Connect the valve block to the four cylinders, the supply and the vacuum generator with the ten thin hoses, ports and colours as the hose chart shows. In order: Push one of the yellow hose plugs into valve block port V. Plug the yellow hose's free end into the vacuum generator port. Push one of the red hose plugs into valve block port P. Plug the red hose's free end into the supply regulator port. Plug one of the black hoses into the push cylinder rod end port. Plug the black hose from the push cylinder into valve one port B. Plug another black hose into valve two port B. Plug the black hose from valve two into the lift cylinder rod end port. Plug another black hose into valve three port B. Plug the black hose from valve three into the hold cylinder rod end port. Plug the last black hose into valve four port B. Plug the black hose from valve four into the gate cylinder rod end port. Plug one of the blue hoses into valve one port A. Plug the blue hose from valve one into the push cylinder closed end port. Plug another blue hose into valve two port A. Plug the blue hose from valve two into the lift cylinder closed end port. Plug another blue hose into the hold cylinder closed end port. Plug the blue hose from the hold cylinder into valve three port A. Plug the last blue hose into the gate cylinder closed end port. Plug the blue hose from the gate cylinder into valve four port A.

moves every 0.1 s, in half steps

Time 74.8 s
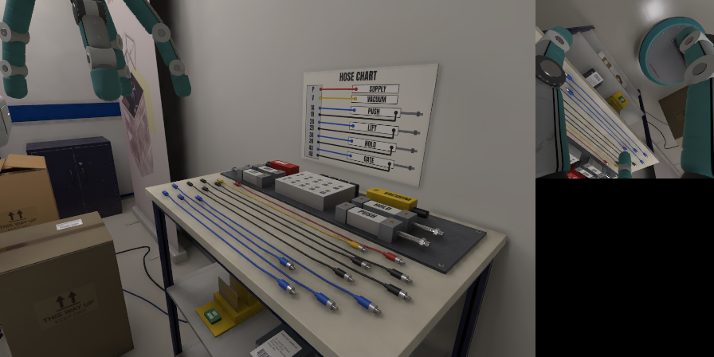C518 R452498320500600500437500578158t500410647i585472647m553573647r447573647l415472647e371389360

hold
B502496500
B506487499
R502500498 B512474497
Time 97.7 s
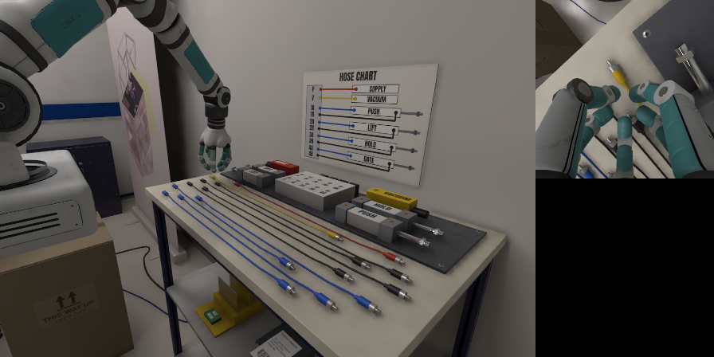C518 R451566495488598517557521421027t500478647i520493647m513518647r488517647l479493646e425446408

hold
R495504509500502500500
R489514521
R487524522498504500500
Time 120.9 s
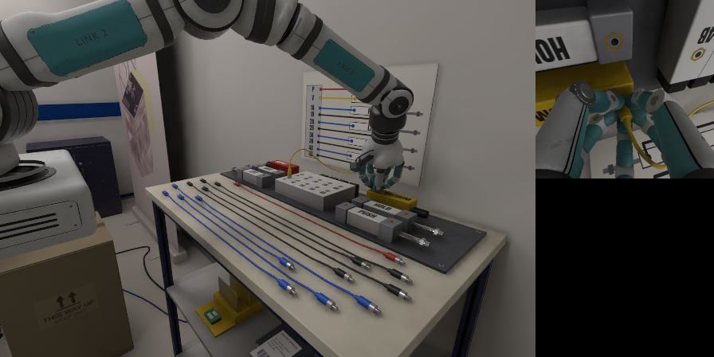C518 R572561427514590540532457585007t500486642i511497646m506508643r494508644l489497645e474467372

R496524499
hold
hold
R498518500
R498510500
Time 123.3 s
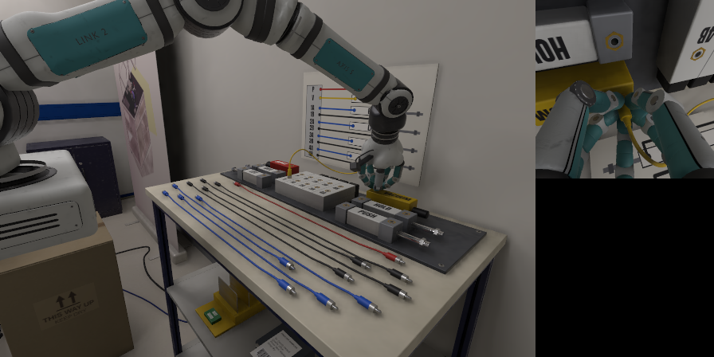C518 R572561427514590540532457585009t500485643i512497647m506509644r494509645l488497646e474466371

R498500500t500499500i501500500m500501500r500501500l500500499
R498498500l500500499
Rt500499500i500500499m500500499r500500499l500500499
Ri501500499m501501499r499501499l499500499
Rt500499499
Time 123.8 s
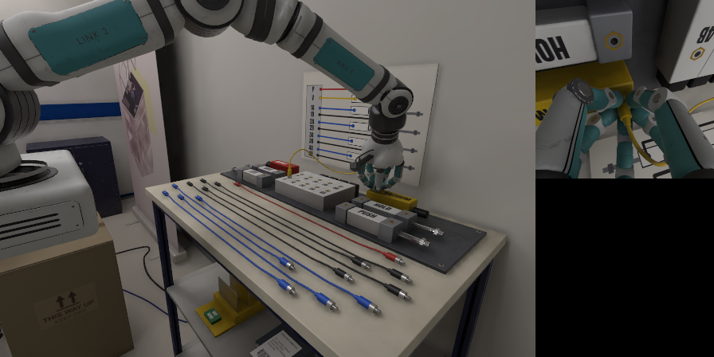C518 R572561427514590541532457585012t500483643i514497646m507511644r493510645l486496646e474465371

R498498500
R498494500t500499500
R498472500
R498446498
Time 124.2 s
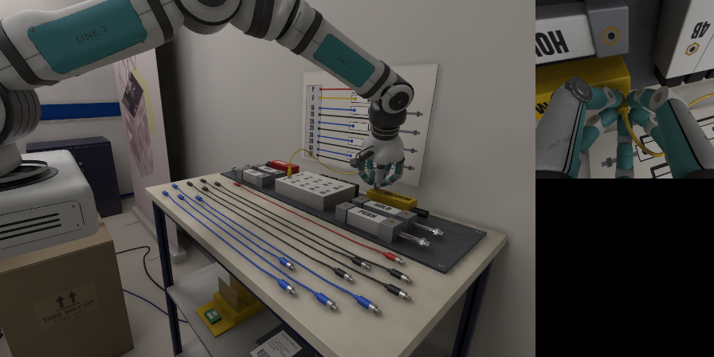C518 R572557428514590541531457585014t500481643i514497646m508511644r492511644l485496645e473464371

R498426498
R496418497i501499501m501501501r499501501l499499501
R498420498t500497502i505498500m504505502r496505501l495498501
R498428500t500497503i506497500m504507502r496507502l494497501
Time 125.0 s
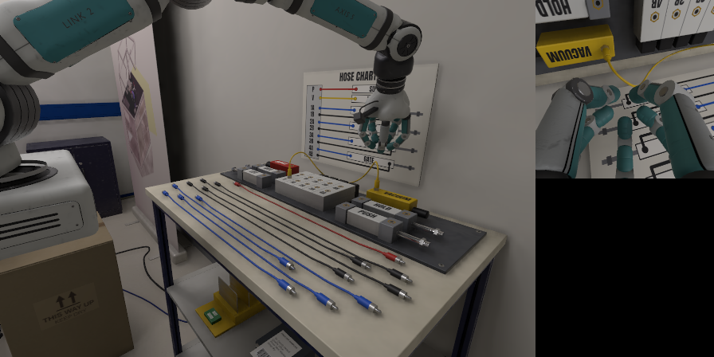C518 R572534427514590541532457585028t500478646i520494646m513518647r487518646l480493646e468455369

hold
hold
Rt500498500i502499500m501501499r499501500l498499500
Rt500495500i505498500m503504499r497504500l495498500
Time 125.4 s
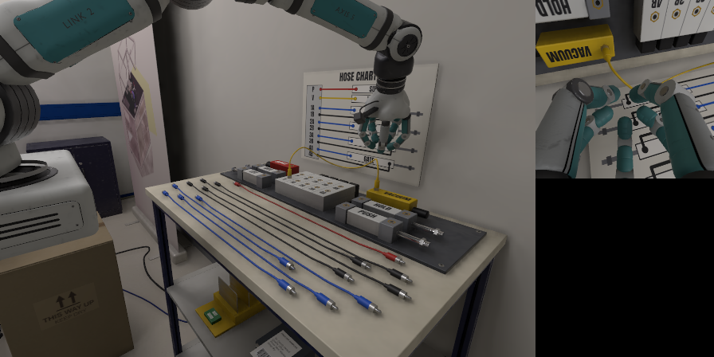C518 R572534427514590541531457585029t500477647i521493646m513518646r487518646l479493646e468455370

Rt500492500i508497500m505506500r495507500l492497500
Rt500490500i510496500m506508500r493509500l490497500
Rt500489500i511496500m507509500r493509500l489497500
Rt500489500i512496500m507510500r493509500l489497500
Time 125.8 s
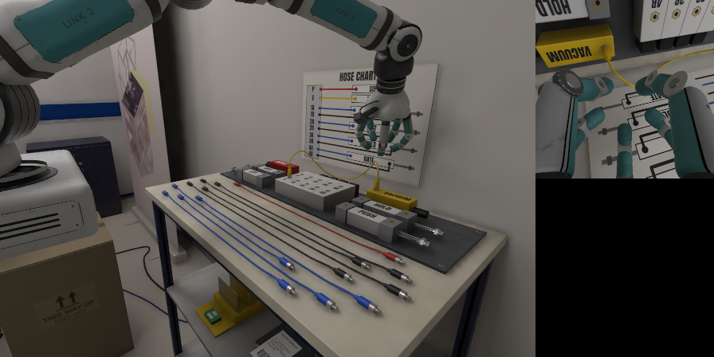C518 R572534427514590541531457585050t500466647i531490646m519526646r481527646l469490646e468455369

Rt500489500i512496501m507510501r493510501l489496501
Rt500489500i511496500m507510500r493510500l489496500
Rt500489500i511497500m507509500r493510500l489496500
R496496499t500489500i511497500m507509500r493509500l489496500
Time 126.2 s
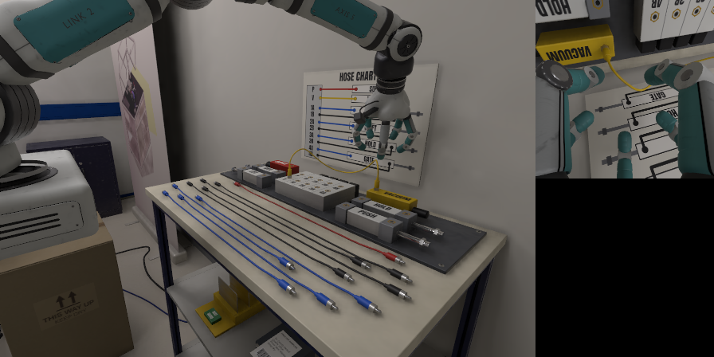C518 R572534427514590541531457585082t500450647i546485646m529539646r471539646l454485647e468455370

R479488507t500489500i511497500m507509500r493509500l489496500
R455480516t500489500i511496500m507510500r493509500l488496500
R424488525498500502500t500489500i511496500m507510500r493510500l488497500
R400504536495500503500t500489500i511496500m507510500r493510500l489497500
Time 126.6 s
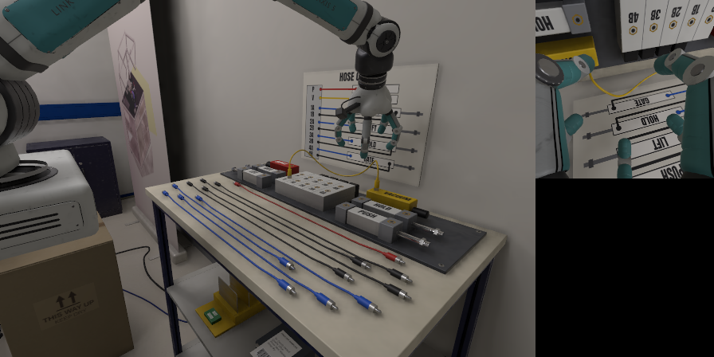C518 R559532432513591540532458585110t500436647i560481647m537551647r463551647l440481647e462447370

R387512542491498505500t500489500i511496500m507509500r493510500l489497500
R381516544487496508500t500489500i511497500m506509500r494509500l489496500
R380518546482498510500t500490500i511497500m506509500r494509500l489496500
R380518546480498511500t500490500i511497500m506509500r494509500l489496500
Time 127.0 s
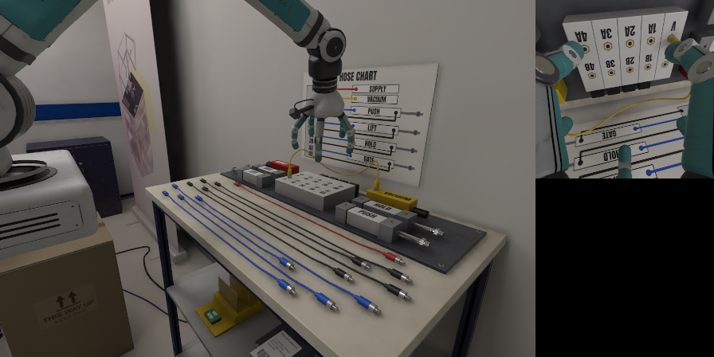C518 R533536442508595530533469589138t500422647i573476647m545562647r455562647l426476647e449437374

R380516546480496513500t500490500i511496500m507509500r493509500l490497500
R381518544480496513500t500489500i510496500m507509500r493509500l490497500
R381518544478496513500
R382516546478496515500i503499500
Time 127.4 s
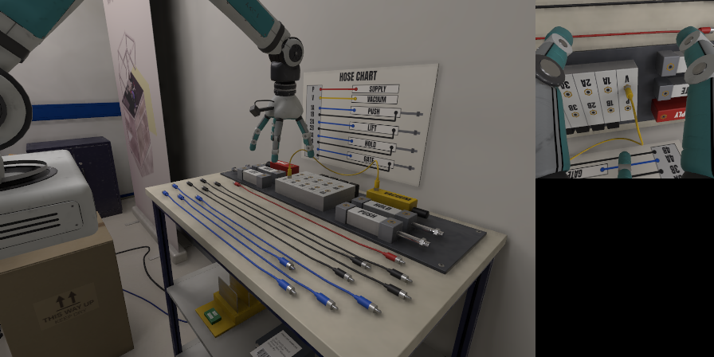C518 R506540452498599514532487594158t500410647i585472647m553573647r447573647l414472647e440434381

R382518546478496515500
R383518544478496513500
R381518544480498511500
R381518544482498512500
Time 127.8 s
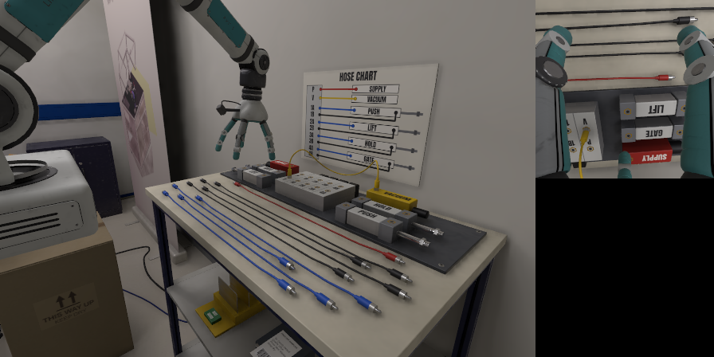C518 R480545462489599498531506595158t500410647i586472647m553573647r447573647l414472647e433435390

R389524541484498510500
R402530537487498508500
R426542526491498507500
R451552515493498507500
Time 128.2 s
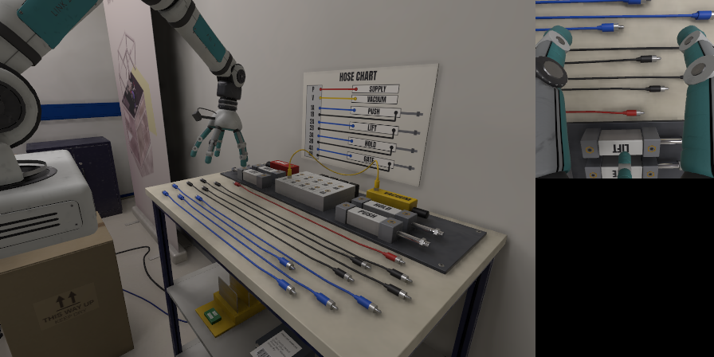C518 R460553469484598488529516594158t500410647i586472647m553573647r447573647l414472647e428439399

R475550507
R492542501
R498524498
hold
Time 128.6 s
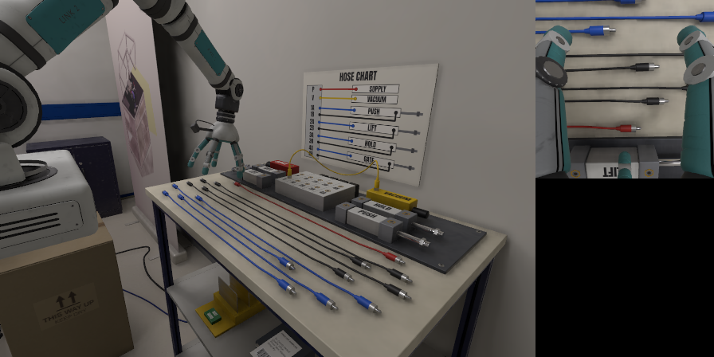C518 R458561470483598487528518594158t500410647i586472647m553573647r447573647l414472647e429444403

hold
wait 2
R501498496
R503498496
hold
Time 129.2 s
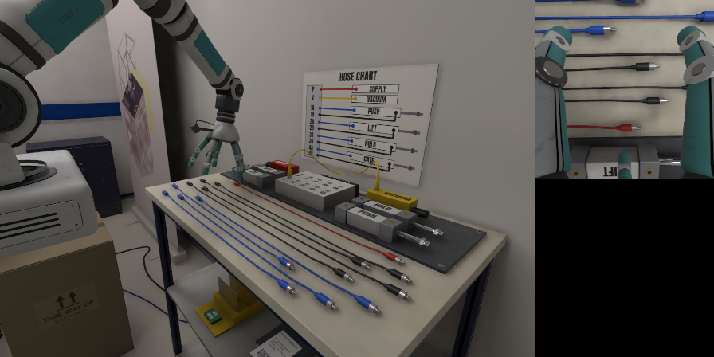C518 R458561470483598487528518594158t500410647i586472647m553573647r447573647l414472647e429444403

R501498496
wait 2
R501510496
R499522496
R498526498
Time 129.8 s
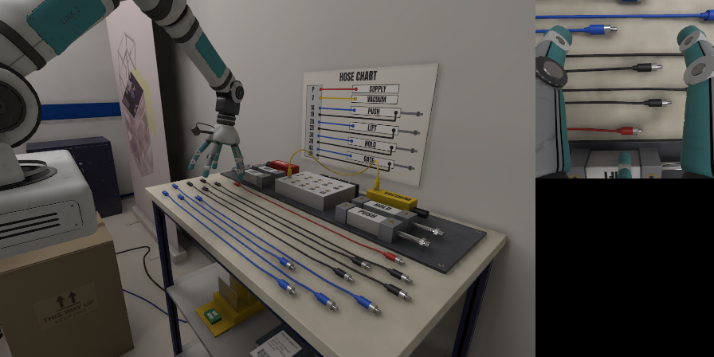C518 R458564470483598487528518594158t500410647i586472647m553573647r447573647l414472647e429445404

R498526498
R497526495
R495524493
R490518488
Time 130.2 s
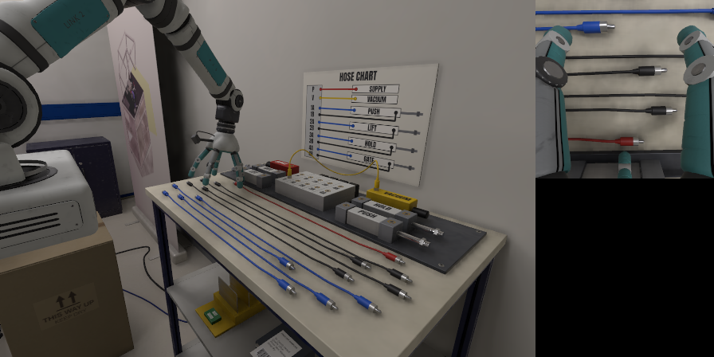C518 R458570470483598487528518594158t500410647i586472647m553573647r447573647l414472647e430447406

R484512486
R482506485
R480500483
R482498483
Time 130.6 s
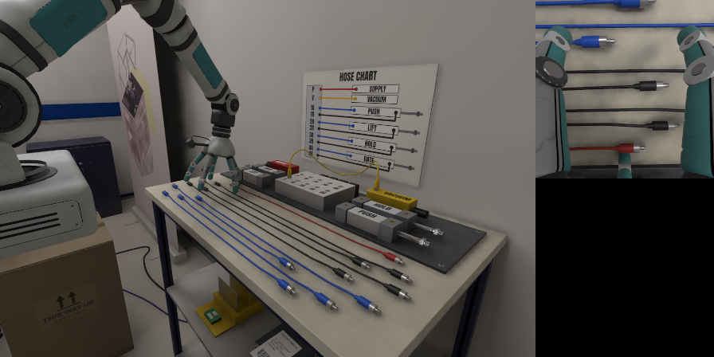C518 R454572467483598487528517594158t500410647i586472647m553573647r447573647l414472647e429445405

R484494486
R493474493
R504454501
R506444501
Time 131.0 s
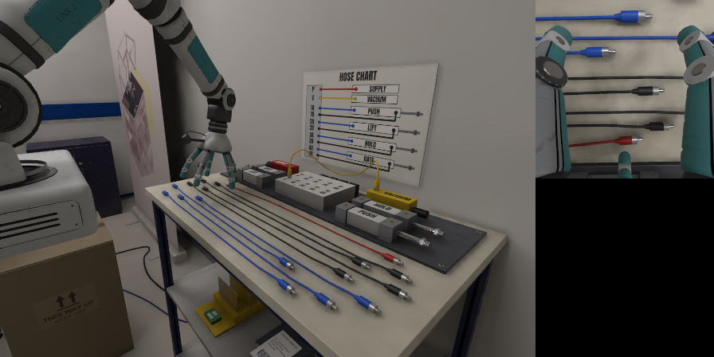C518 R453567466483598487528517594158t500410647i586472647m553573647r447573647l414472647e427442402

R502444498
R498464498
hold
hold
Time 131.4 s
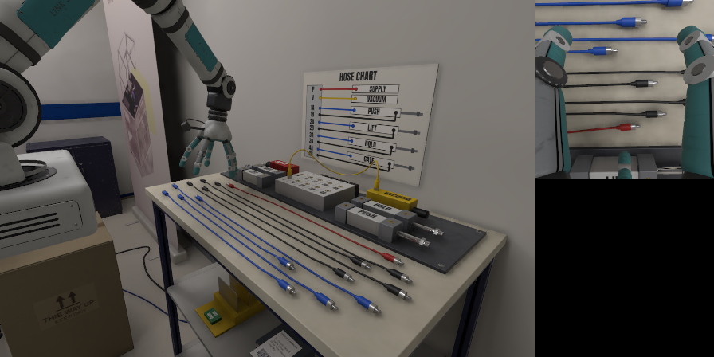C518 R453559466483598487528517594158t500410647i586472647m553573647r447573647l414472647e426439399

hold
R501498496
hold
hold
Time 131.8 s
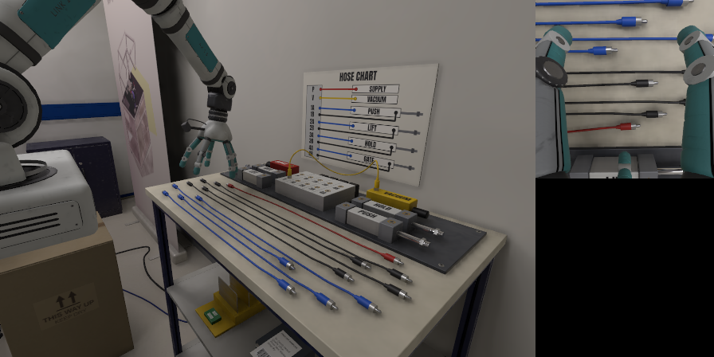C518 R453559466483598487528518594158t500410647i586472647m553573647r447573647l414472647e426439400

hold
hold
hold
R498492498t500503500i497501500m498498500r502497500l503501500
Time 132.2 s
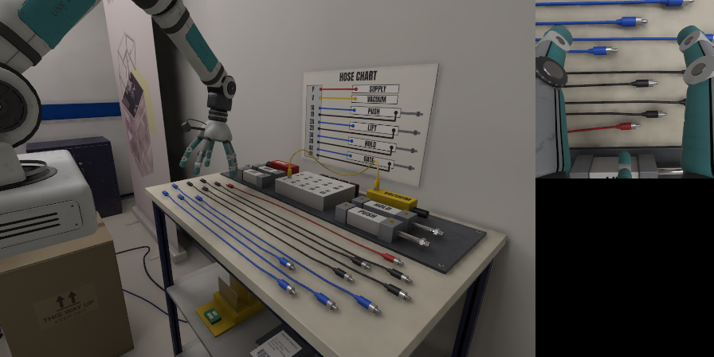C518 R453559466483598487528518594158t500410647i586472647m553573647r447573647l414472647e426439400

R500488498t500507500i494502500m496495500r504495500l506502500
R500486498t500509499i491503499m495493499r505493499l508503499
R501488496t500510499i491503499m494492499r506492499l509503499
R502488498t500509499i491503499m494492499r506492499l509503499
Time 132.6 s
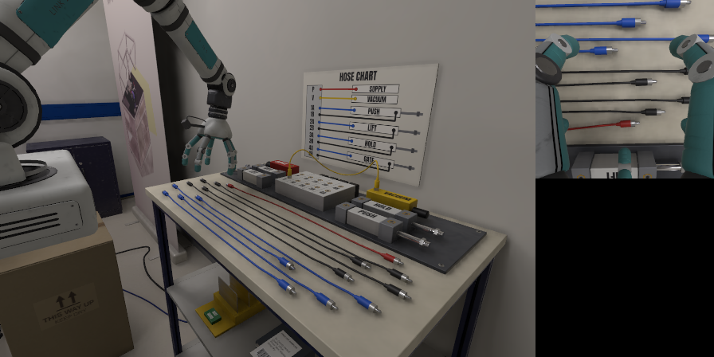C518 R453557466483598487528518594147t500418647i577475647m548566647r452566647l423475647e425438399

R506488499t500507500i491503500m494492500r506492500l510503500
R508490499t500506500i490503500m494492500r506492500l510503500
R508492499t500506500i489504500m494491500r506491500l510503500
R508492501t500507500i489504500m493491500r507491500l510503500
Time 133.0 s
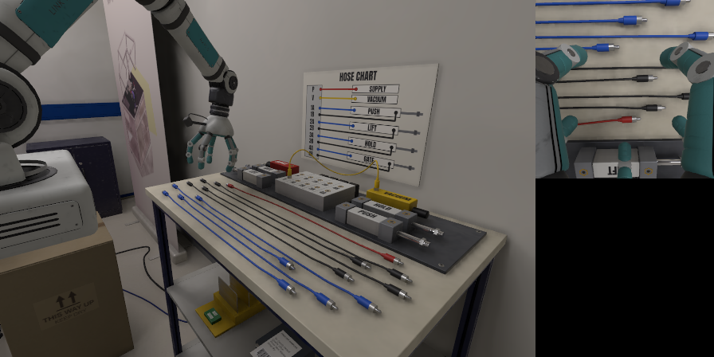C518 R454556466483598487528518594120t500429646i564479646m539554647r461554647l436479647e426438398

R510494501t500507500i489504500m493491500r507491500l511503500
R510496499t500508500i489503500m493491500r507491500l511504500
R510496499t500508500i489503500m493491500r507491500l511504500
R510496499t500508500i489503500m493490500r507491500l511504500
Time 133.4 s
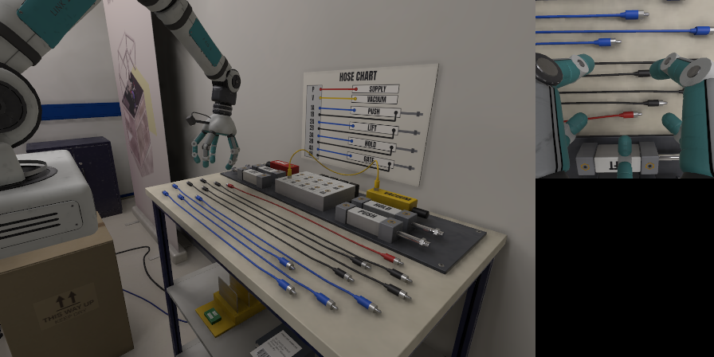C518 R457555467483598487528518594096t500439646i550483646m531543647r469543647l449484647e427439399

R510496499t500508500i489504500m493490500r507490500l511504500
R510496501t500509500i489504500m493490500r507490500l511503500
R510498501t500510500i489504500m493491500r507490500l511503500
R510498499t500511500i489504500m494491500r507491500l511503500
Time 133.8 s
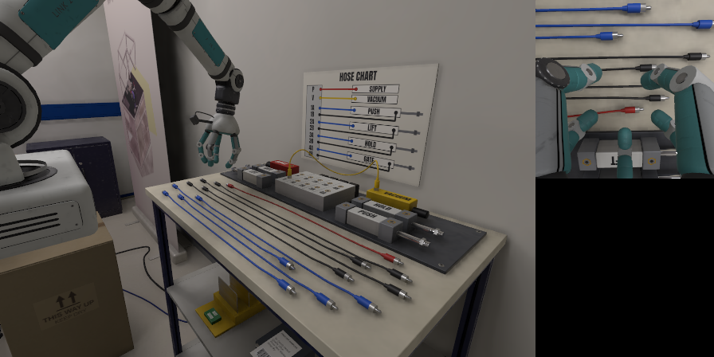C518 R459554468483598487528518594072t500449646i539487646m524533647r476533647l461487647e428440399

R508496499t500511500i489504500m493491500r507491500l511504500
R508496501t500511500i489504500m493490500r507491500l511504500
R510498501t500511500i490503500m494491500r506491500l511504500
R510498499500504500500t500511500i495501500m497496500r503495500l506502500
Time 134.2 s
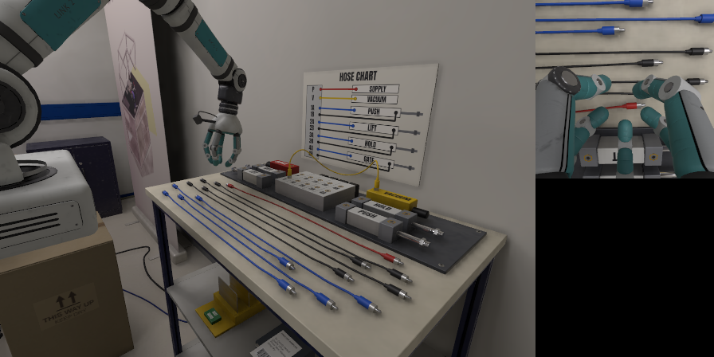C518 R461554468483598487528518594042t500465647i525492647m515521647r485521647l475492647e429441400

R510498499500508500500t500511500i496501500m498497500r502496500l504501500
R510500499500520498500t500508500i499500499r501499499l502500499
R510500499500534498500t500502498i493502497m496494497r504495497l506502497
R510498499498544498500t500501500i499500500m499499500r500499500l501500500
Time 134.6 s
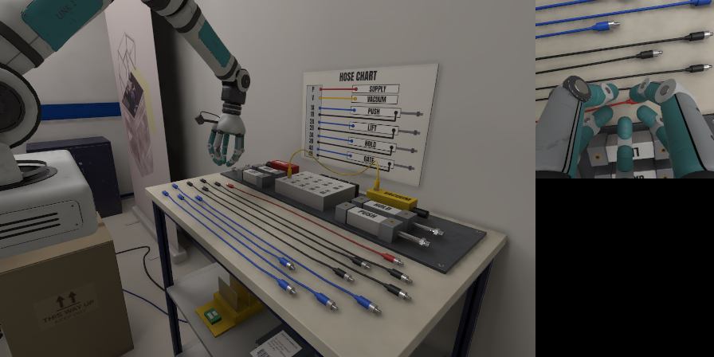C518 R464555469482598490543518589029t500475646i520493646m513517646r488517646l480493646e430441400

R510500499498552498500t500501501i502500501r499501501
R508502499498558498500t500503500i499501500m498498499r501498499l502501499
R510502499498560498500t500506498i494502497m496494497r505494497l507503497
R510502499496564499500t500502500i500500501m501501500r500501500l499500500
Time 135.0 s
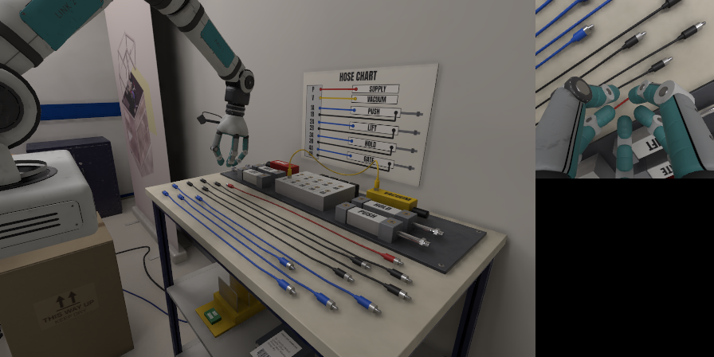C518 R466555470480598496576518562022t500478646i518494645m510514645r489515645l483495645e431441398

R508502499496568499500
R506504499496570499500r497504502
R506504499496570499500
R508504497496570499500
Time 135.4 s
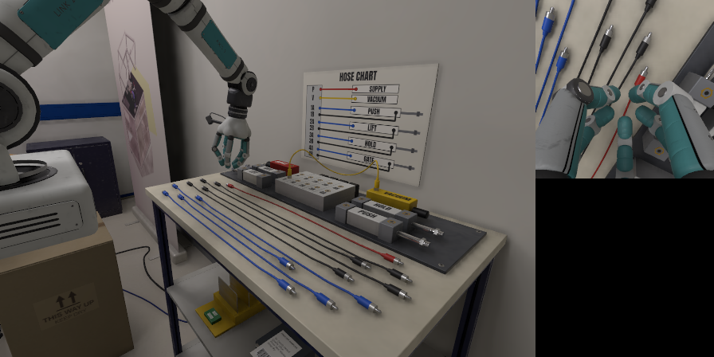C518 R467556470480598502596519521026t500478647i520494647m512517646r488517646l480494646e432440397

R507506497498568500500
R506506499498566502500
R504508499496564501500
R502508498498560502500
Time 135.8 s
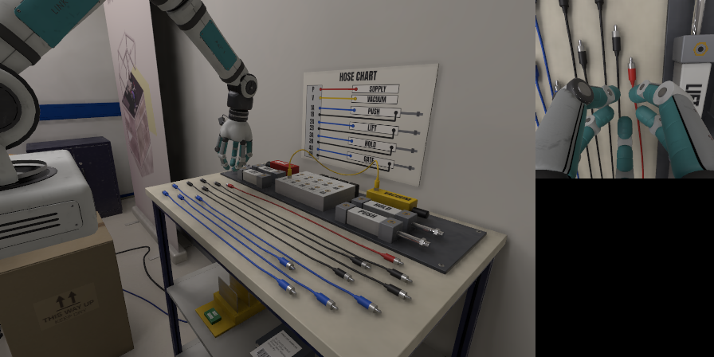C518 R469559471483598510591520464027t500478647i520494647m513517646r488517646l480494646e432439395

R500508498498556502500
R503508496498550502500
R502508498500542502500
R501508496500530502500
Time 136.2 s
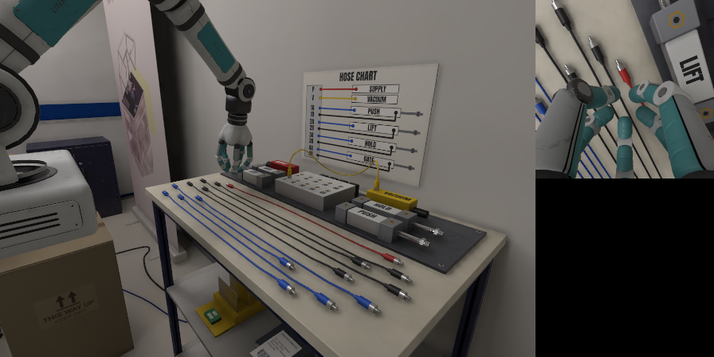C518 R470561471486598514573520434027t500478647i520494647m513517646r488517646l480494646e432438395

R499508496500518502500
R500508498500508500500
R500508498
R498508498
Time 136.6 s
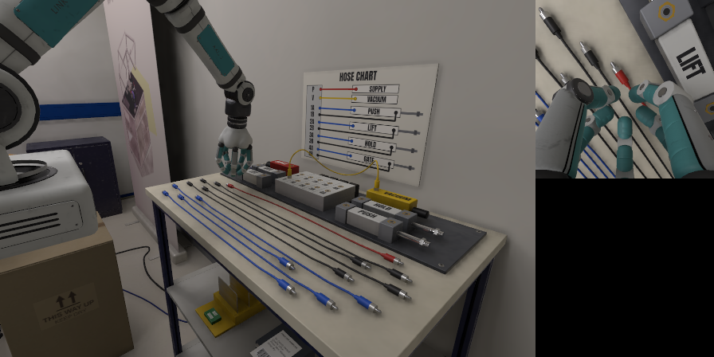C518 R470563471487598515564520426027t500478647i520494647m513517646r488517646l480494646e432439395

R498508498
R498510498
R501508496
R501504496
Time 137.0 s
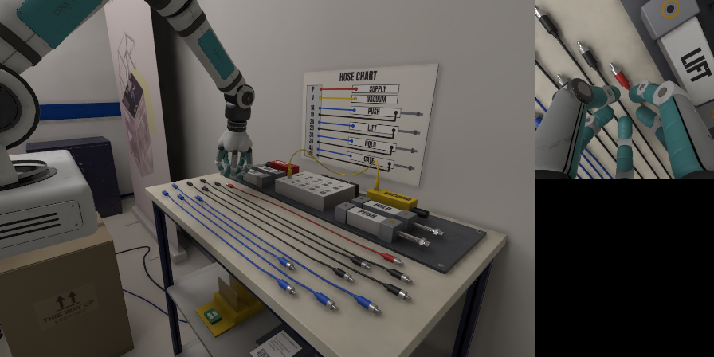C518 R470566471487598515564520426027t500478647i520494647m513517646r488517646l480494646e433440396

hold
hold
hold
R493506509
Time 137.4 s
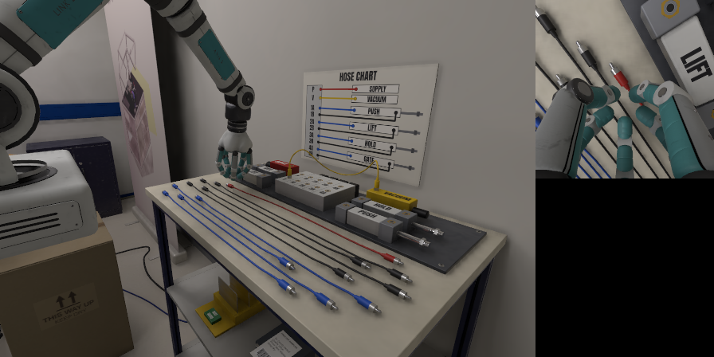C518 R470566471487598515564520426027t500478647i520494647m513517646r488517646l480494646e433440396

R487516520502502500500
R487524520
R490530513
R495528507
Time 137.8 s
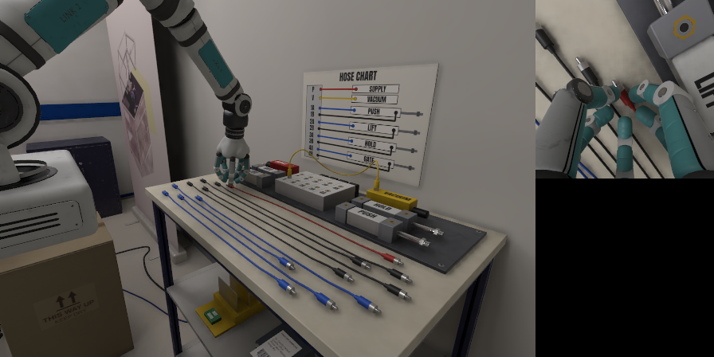C518 R467572476487598516564521426027t500478647i520494647m513517646r488517646l480494646e433444400

R498522502
R500514498
R499510496
R500506498
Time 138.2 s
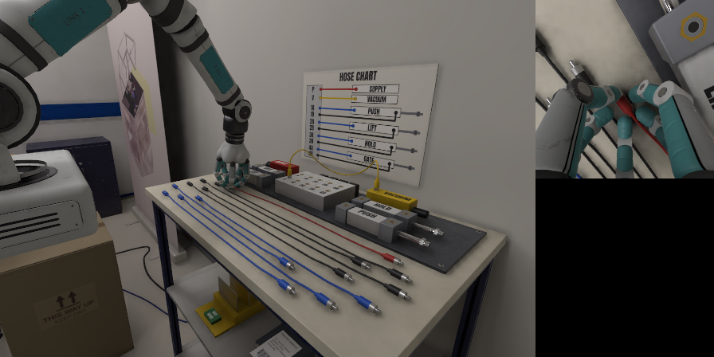C518 R467576476487598516564521426027t500478646i520494647m513517646r488517646l480494646e434446402

hold
R498500500
R494500501
R493500503
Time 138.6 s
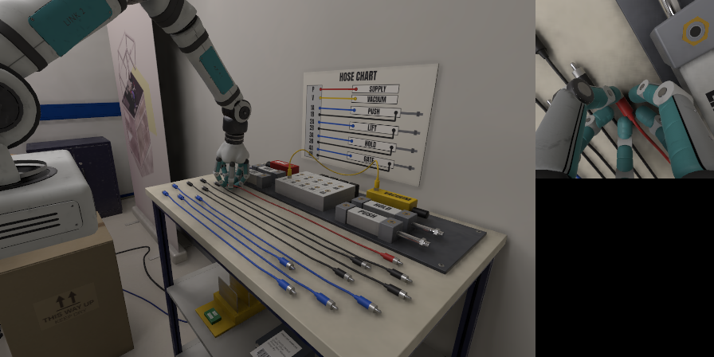C518 R466576477487598516564521426026t500479646i520494647m513517646r488517646l480494646e434446402

R493500503t500501500i498501499m499499500r501499500l501500500
Rt500504500i495502499m498497500r503496500l504501500
R498498500t500499500
R498498500i496501500m497496500r503496500l504501500
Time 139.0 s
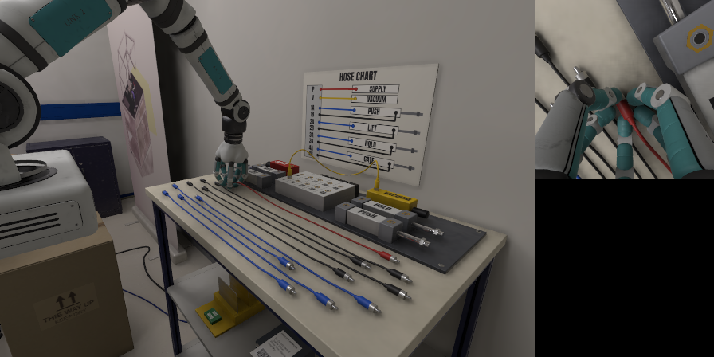C518 R466576477487598516564521426022t500480646i516495646m511515646r489515647l483494646e434446403

Ri496501500m497496500r500500499l504501500
R498498500i496501500m497496500l504501500
Ri496501500m500501500r499501500l504502500
Ri496501500l500501500
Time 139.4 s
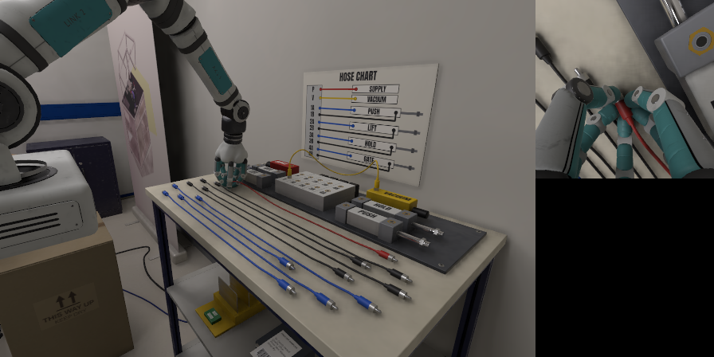C518 R465576478487598516564521426022t500478646i512496647m510513647r489515646l486496647e434446403

R498496498i499500499m499498499l501500499
R498490498t500503499i495501497m495493497r503496498l506502497
R498484498t500505498i493502495m494491495r505494496l509502495
R500480498t500504498m495493496
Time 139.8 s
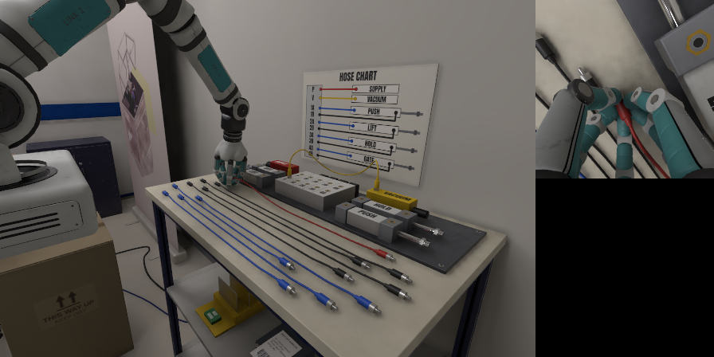C518 R465574478487598516564521426015t500481645i511496646m508510646r491513645l486496646e433445402

R501478496
R501484496l508503496
hold
hold
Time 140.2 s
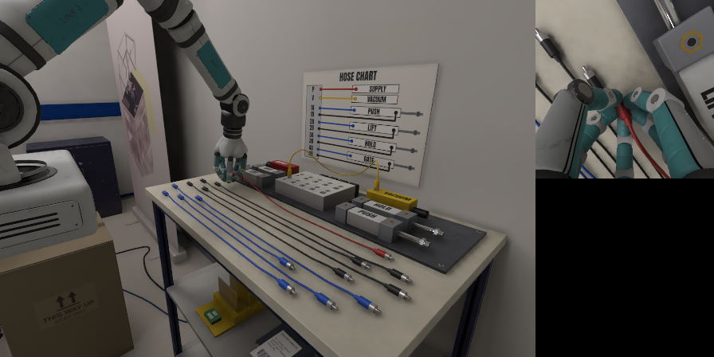C518 R465572478487598516564521426015t500482644i511496646m508510646r491512645l487496646e433444401

R505484493t500503499i490504495m494493495r504494497l511504494
R510466485t500510495i480507487m488484488r511486490l521507486
R518446476498496498500t500517489i471510476m482476477r517478480l531510475
R523428467496490497500t500516489i469511473m481476475r517478479l533511472
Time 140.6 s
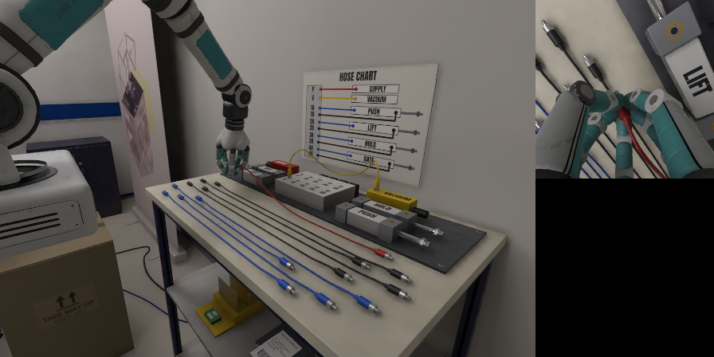C518 R468565475487598515565520426009t500486643i510496645m507508645r492510644l487496646e432441398

R530412462493482493500t500514491m482477476
R536402459490474488500m482477477
R540398457486466486500i471511475r516480481
R548400460486462484500
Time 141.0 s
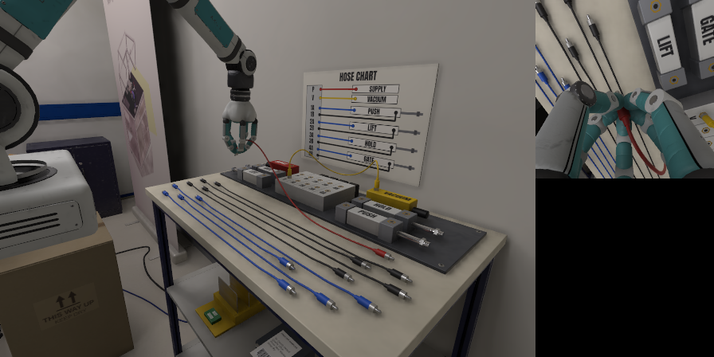C518 R476544466493600507579510439008t500486642i509496645m506507644r492509643l487496646e428433389

R567416471486460482500i470511474l533510472
R587434482487458480500
R604460497489456478500
R610482508491458477500
